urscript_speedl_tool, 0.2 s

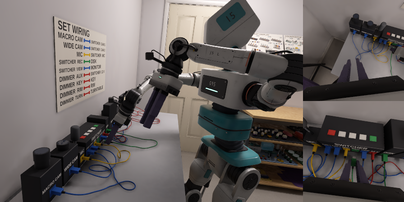R -175 419 827, -42 91 5, 12 0 99, 19. L 1 208 556, -35 93 -15, -40 0 92, 21. Base. Camera 468, 2 23 97, 100 -9 0

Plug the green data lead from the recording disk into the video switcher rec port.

speedl(in_tool([0.015, 0.002, 0.008, 0.00, 0.05, -0.02]), a=5) # right
rq_move(255) # right
speedl(in_tool([0.000, 0.000, 0.000, 0.00, 0.00, 0.00]), a=5) # left
rq_move(213) # left
set_base([0.000, 0.000, 0.00])
